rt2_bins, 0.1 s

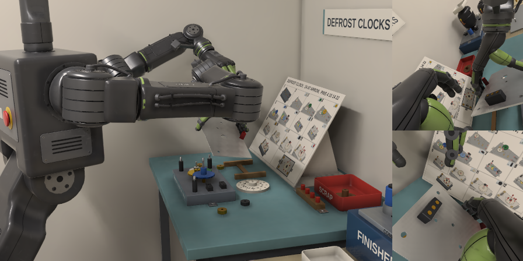R 559 64 161, -3 44 -90, 98 -16 -11, 96, tips 16 -21 118, 22 115 118, 5 112 122, -12 112 119, -28 115 94. L 630 136 259, 3 -22 -98, -16 96 -22, 58, tips 15 -10 124, 23 -84 125, 6 -84 125, -10 -40 66, -22 -39 59. Base. Camera -305 -1091 514, 54 80 -24, 82 -57 -3

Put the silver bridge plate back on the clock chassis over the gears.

0 119 126 125 114 127 122 0 128 128 128 128 128 128 128 128 128 128 128 128 128 128 128 128 128 122 130 128 128 166 128 128 128 128 128 128 128 129 128 128 128 128 128 128 128 128 128 128
